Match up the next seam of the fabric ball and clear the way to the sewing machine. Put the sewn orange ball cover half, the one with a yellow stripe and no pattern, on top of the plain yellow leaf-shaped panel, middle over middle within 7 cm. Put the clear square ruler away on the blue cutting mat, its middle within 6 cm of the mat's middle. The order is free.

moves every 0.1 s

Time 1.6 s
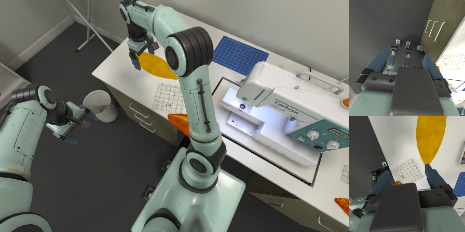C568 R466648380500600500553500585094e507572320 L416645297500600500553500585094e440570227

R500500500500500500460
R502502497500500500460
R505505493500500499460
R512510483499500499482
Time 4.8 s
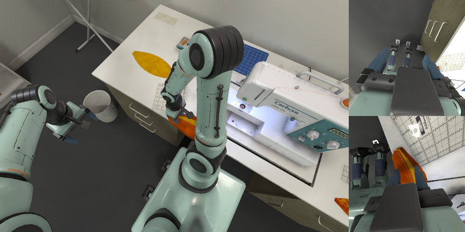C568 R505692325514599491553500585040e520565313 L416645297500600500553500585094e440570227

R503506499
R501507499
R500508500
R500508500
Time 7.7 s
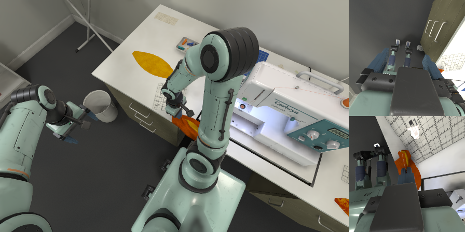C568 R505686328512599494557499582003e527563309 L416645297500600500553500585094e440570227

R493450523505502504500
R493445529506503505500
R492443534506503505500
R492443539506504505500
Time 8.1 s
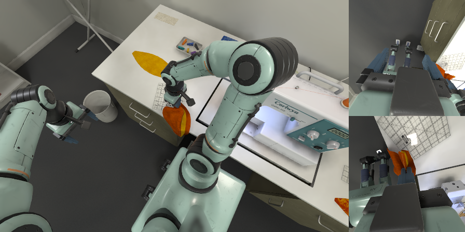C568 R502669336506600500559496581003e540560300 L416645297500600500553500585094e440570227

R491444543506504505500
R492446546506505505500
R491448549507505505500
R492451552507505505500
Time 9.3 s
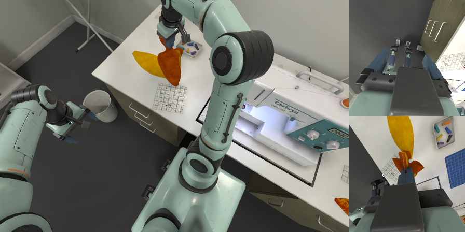C568 R494630387491598519571493570003e530562308 L416645297500600500553500585094e440570227

R495495534
R497496525503502502500
R497498518
R499499510
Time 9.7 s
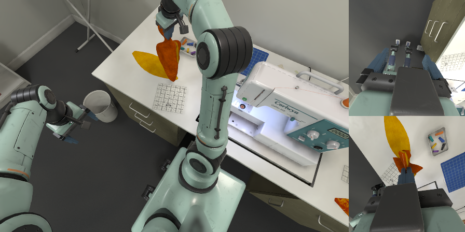C568 R492628396489597523573492568003e524565313 L416645297500600500553500585094e440570227

hold
hold
hold
R497504503501500500500
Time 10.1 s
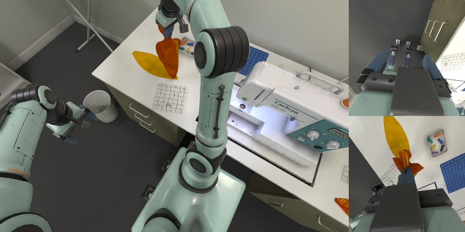C568 R492628397489597523573492568003e523565313 L416645297500600500553500585094e440570227

R493509506
R486519511501500501500
R480528515501499501500
R475537520502499502500
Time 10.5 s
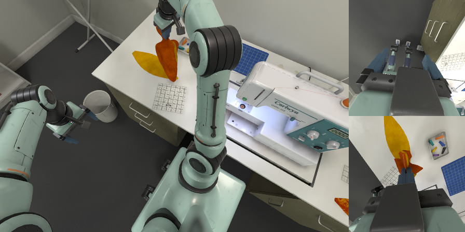C568 R489633400488596524573492568003e519567316 L416645297500600500553500585094e440570228

R471543523503499502500
R469548524504499503500
R470551523504499503500
R470552522504499503500
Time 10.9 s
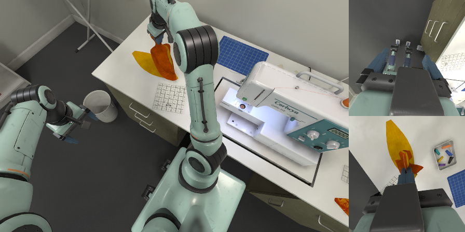C568 R479648408486595527572491569003e511573323 L416645297500600500553500585094e440570227

R471552522504499503500
R470551523504499503500
R470551523504498503500
R470550524504499503500
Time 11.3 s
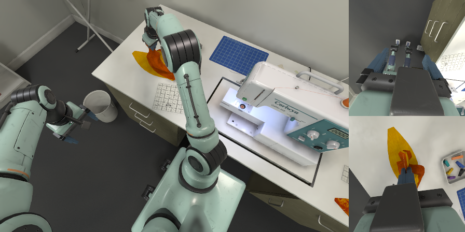C568 R470665415482594531572491569003e503583331 L416645297500600500553500585094e440570227

R469550524504499503500
R469549524504499503500
R470547523503499503500
R474542520503499503500
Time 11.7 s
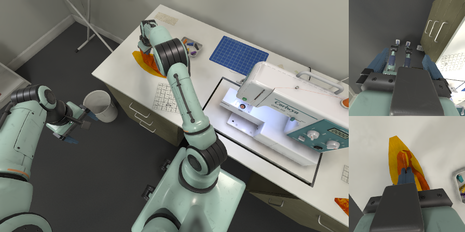C568 R460681423479592534571490570003e496598338 L416645297500600500553500585094e440570227

R478535516
R484525512
R489516508
hold
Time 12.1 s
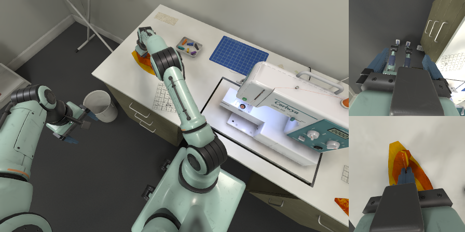C568 R453690427477591535571490570003e493609342 L416645297500600500553500585094e440570227

hold
hold
hold
R500500500500500500540
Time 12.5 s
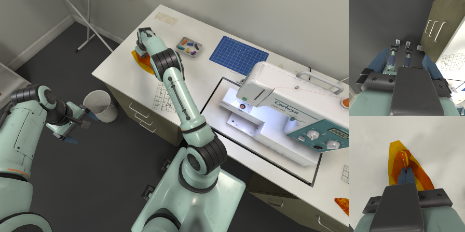C568 R453691428477591535571490570003e492610342 L416645297500600500553500585094e440570227

R500500500500500500540
R500500500500500500537
hold
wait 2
R500495499500499499500
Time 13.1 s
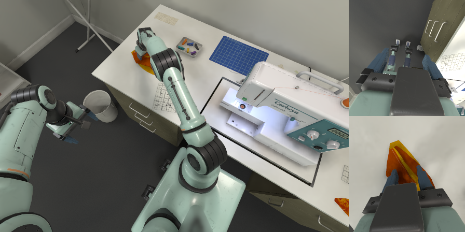C568 R453691428477591535571490570052e492610342 L416645297500600500553500585094e440570227

R501488497499498499500
R503475495498495497500
R506466491497493496500
R511461483495491495500
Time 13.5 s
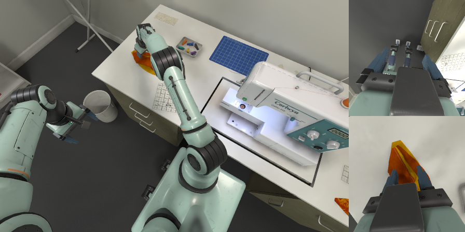C568 R454685427478592533568490573052e493607341 L416645297500600500553500585094e440570227

R517464473494490494500
R524474462494488493500e512456481
R531486453494487492500
R537497446493487492500
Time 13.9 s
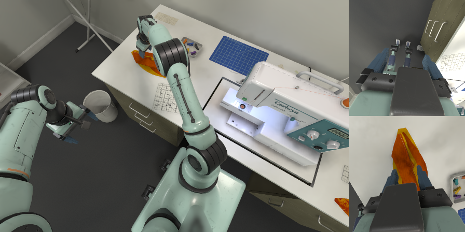C568 R460675416481595525557490582052e497593336 L416645297500600500553500585094e440570227

R540503442493487492500
R541507440492487492500
R542508439493486492500
R542508439493486491500
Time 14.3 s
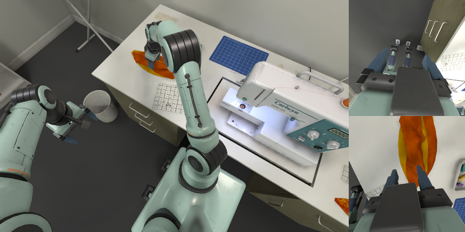C568 R473677397487598515544492590052e505580329 L416645297500600500553500585094e440570227

R542509439493486491500
R539512443493487492500
R536516447493489493500
R531522455494490494500
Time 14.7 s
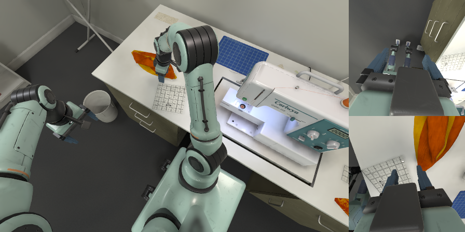C568 R486680378494600507529495596052e512573323 L416645297500600500553500585094e440570228

R526527462495491494500
R521529471496493495500
R517528477497495496500
R512523484498496498500
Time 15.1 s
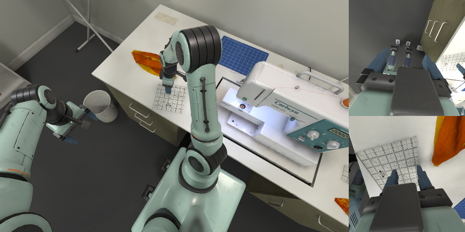C568 R494689367499600502521499598052e513572323 L416645297500600500553500585094e440570227

R508517489
R504509494499498499500
hold
hold
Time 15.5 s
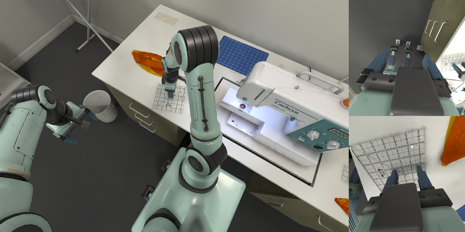C568 R496693365501600500518500598052e512574324 L416645297500600500553500585094e440570227

hold
R500501501
R500505500
R500509500
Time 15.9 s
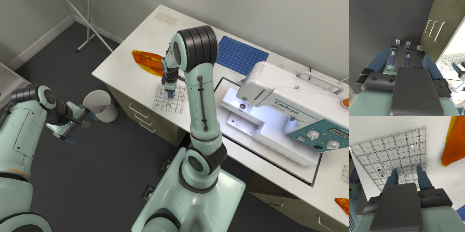C568 R496694365501600500518500598052e512574324 L416645297500600500553500585094e440570227

R500510500
R500508500500501500500
R499507497500502500500
R497506494500505500500
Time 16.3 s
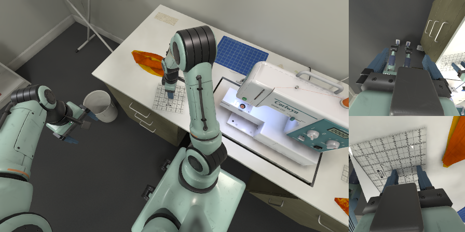C568 R496695365500600500518500598052e511575325 L416645297500600500553500585094e440570228

R493505487500509500500
R488504481500514500500
R482504475500518500500
R477504473500521500500
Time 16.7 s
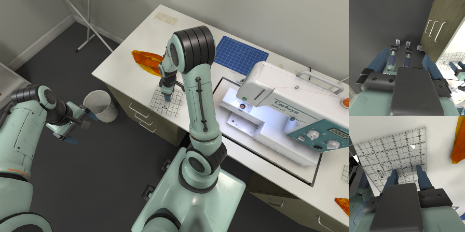C568 R492695359500600500533500595052e510573323 L416645297500600500553500585094e440570228

R475504474500521500500
R475504477500519500500
R480504482500514500500
R485504487500510500500
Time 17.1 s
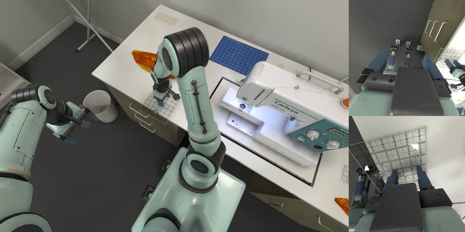C568 R485695352500600500550500586052e506572320 L416645297500600500553500585094e440570228

R491504492500506500500
R495504496
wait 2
R500500500500500500500
hold
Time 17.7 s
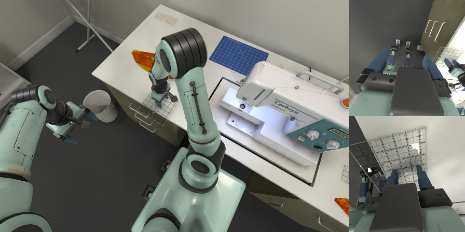C568 R483695351500600500553500585052e504572319 L416645297500600500553500585094e440570228

Re504501503
R500500500500501499500
R499498499501501499500e505499501
R497496497503500498500e501496495
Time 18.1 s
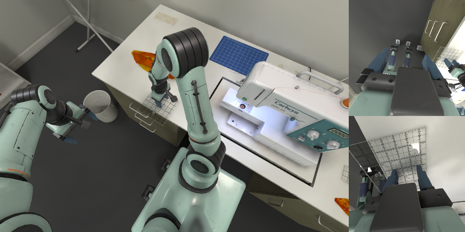C568 R483695351501600500554500584052e505572319 L416645297500600500553500585094e440570227

R495492492507500495500
R492488488511500493500
R489487482516500490500
R486488479519499488500e463490456
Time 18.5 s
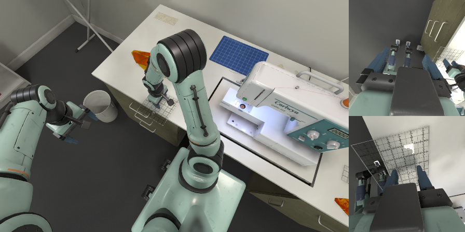C568 R481692348507599510553488584052e502569313 L416645297500600500553500585094e440570227

R484491476521499487500
R482493474522499487500
R482493474522500487500
R482493473523500487500
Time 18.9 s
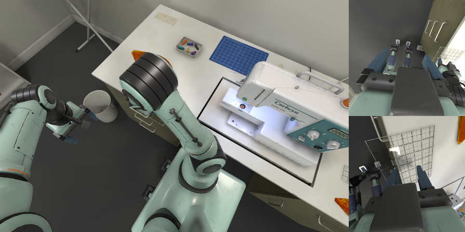C568 R476689339521592533548461578052e485568294 L416645297500600500553500585094e440570227

R482493474523500487500
R483495474522499487500
R485498476522499487500
R487501479521500487500
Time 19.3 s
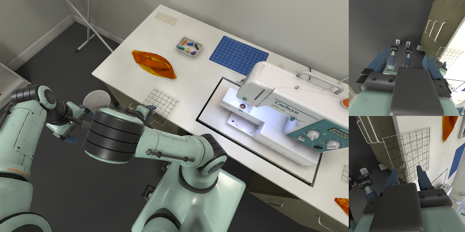C568 R471687331534577554540436565052e470576270 L416645297500600500553500585094e440570228

R491504485522500486500
R493507490521500486500
R496510493522500486500
R497511495521500487500
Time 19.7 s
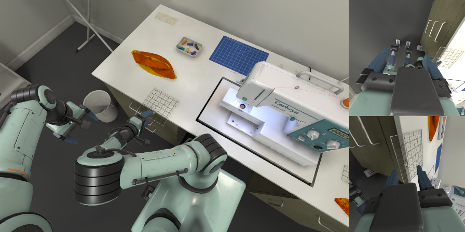C568 R468689327544555571528417547052e460592253 L416645297500600500553500585094e440570227

R498511496522500487500
R499511497521500487500
R500510500522500486500
R502510502521499487500
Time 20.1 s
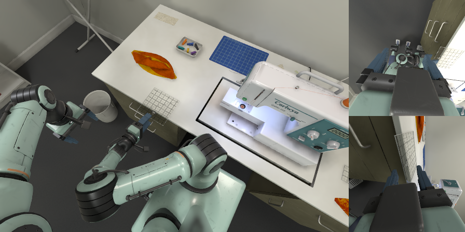C568 R468692326551529581515404525052e454611243 L416645297500600500553500585094e440570227

R505508507520499488500
R507507511517500489500
R509505515513500492500e493539506
R510504517509500494500e494527509
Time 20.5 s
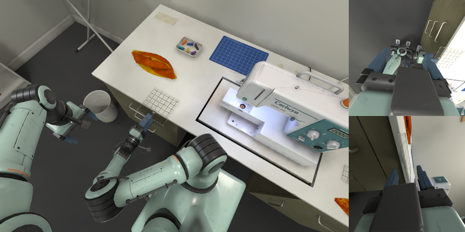C568 R469695329553505585502400505052e451629241 L416645297500600500553500585094e440570227

R510502516e495516510
R508501513503500498500e497509506
R505500509e498504504
Re499501502
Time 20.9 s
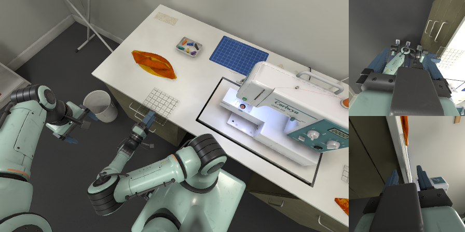C568 R472695333553499585499400500052e450633244 L416645297500600500553500585094e440570227

hold
hold
hold
R500500500500500500460
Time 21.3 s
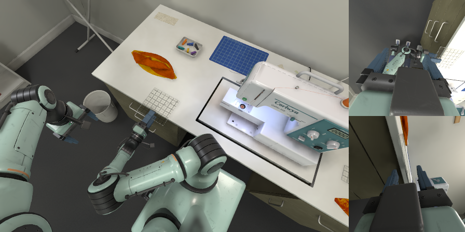C568 R472696334553499585499400500052e450633244 L416645297500600500553500585094e440570227

R500500500500500500460
R500500500500500500460
R500500500500500500481
hold
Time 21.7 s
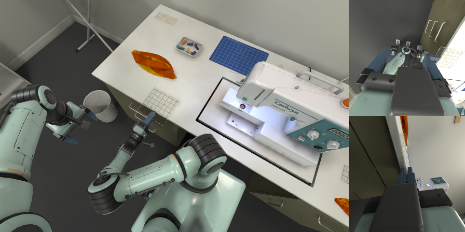C568 R472696334553499585499400500007e450633244 L416645297500600500553500585094e440570227

hold
Re499496503
Re496490513
Re493485524
Re491481532
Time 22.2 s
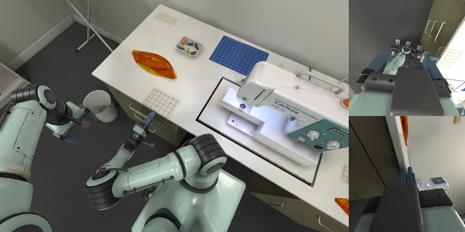C568 R473695334553499585499400499007e449631247 L416645297500600500553500585094e440570227

R500497500e493480531
R500492501499500500500e496480521
R502482504499500501500e500476511
R506470508499501501500
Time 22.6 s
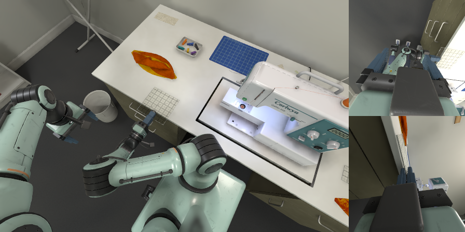C568 R473692334552501585500400501007e447625255 L416645297500600500553500585094e440570227

R510460515498501502500
R516453524496503502500
R523452532496504503500
R530456539495505503500
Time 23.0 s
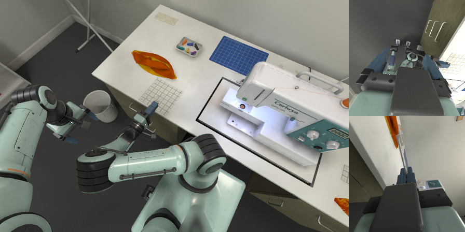C568 R478678342555506583503400505007e450610258 L416645297500600500553500585094e440570228

R536464543495506504500
R542473546495507504500
R548483546495508504500
R553491546496508504500
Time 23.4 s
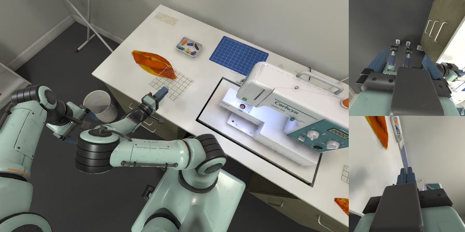C568 R492669357561513578508401510007e453599269 L416645297500600500553500585094e440570227

R556496546496508504500
R557498547496508504500
R557499547496508504500e509500554
R557500547496508504500e514499558
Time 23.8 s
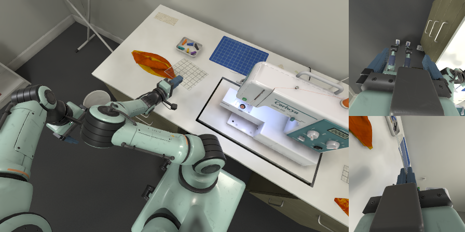C568 R510669373567520571514402514007e454598285 L416645297500600500553500585094e440570227

R557500547496508504500e517500558
R557500547496508504500e519502557
R557500546496508504500
R557500546497507504500
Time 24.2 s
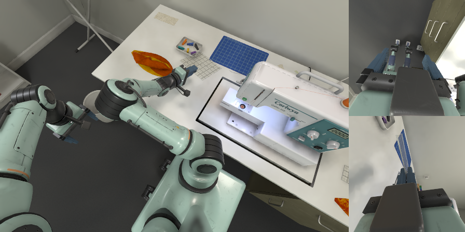C568 R529669388572527564520404517007e460598303 L416645297500600500553500585094e440570227

R558501545497507503500
R560502542497506503500
R562503540497505503500
R563505537498505504500
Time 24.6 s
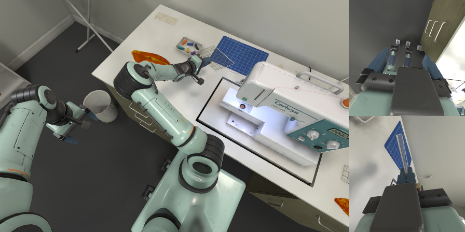C568 R548670401576532557525405520007e469601320 L416645297500600500553500585094e440570227

R564507535498504504500
R565508533498504504500
R565508533498503503500
R564508532498503503500
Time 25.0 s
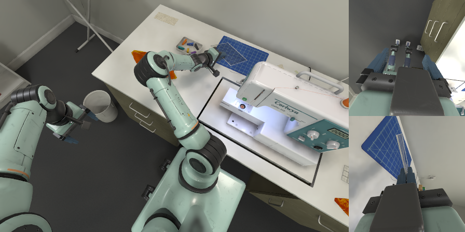C568 R570672412577536553530407521007e482606334 L416645297500600500553500585094e440570227

R561510531498503503500
R554512528498502503500
R544515524499502502500
R531516518
